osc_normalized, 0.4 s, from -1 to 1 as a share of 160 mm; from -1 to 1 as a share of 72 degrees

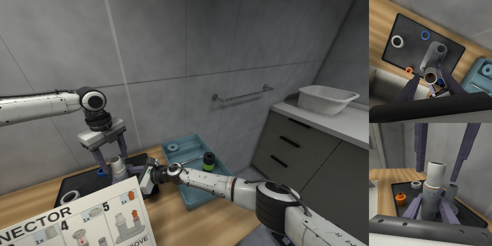R 515 270 75, 16 94 -31, 99 -17 0, 51. L 514 263 167, 0 0 -100, 87 -49 0, 72. Base. Camera 160 0 567, 85 0 -53, 0 -100 0

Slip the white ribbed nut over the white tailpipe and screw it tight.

[0.000, 0.000, 0.000, 0.000, 0.000, 0.000, 0.54, -0.034, 0.132, 0.226, 0.001, 0.000, 0.086, -0.13, 0.000, 0.000, 0.000]
